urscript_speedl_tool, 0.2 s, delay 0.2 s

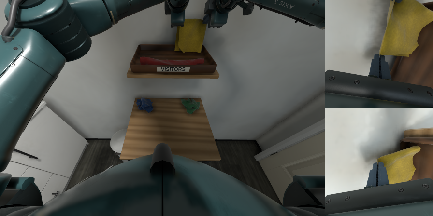R 189 91 593, -8 50 86, 0 87 -50, 2. L 62 89 592, 9 50 86, 1 86 -50, 2. Base. Head 0 48. Camera 595, 0 74 67, 100 0 0

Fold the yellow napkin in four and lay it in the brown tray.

speedl(in_tool([0.003, 0.000, 0.036, 0.03, 0.00, 0.00]), a=5) # right
rq_move(248) # right
speedl(in_tool([-0.005, -0.004, 0.036, 0.05, 0.00, 0.01]), a=5) # left
rq_move(248) # left
set_base([0.000, 0.000, 0.00])
set_head([0.00, 0.00])
